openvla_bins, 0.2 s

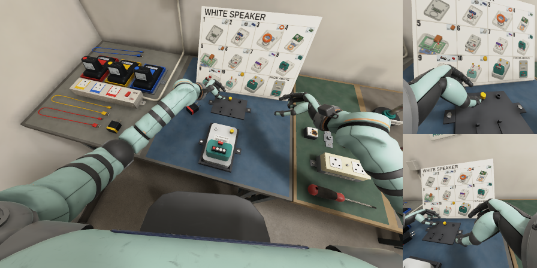R 252 -90 484, -70 -1 71, 43 -80 42, 33, tips 13 8 105, 13 70 105, 5 37 62. L 95 -172 650, 78 34 52, -7 88 -46, 17, tips 13 -19 105, 13 -60 105, 5 -37 62. Base. Head 4 54. Camera 540, -1 -47 -88

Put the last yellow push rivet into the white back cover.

134 126 129 127 132 137 104 128 128 128 128 128 128 128 128 128 128 128 128 128 128 128 52 128 128 128 128 128 128 128 128 128 128 128 128 128 128
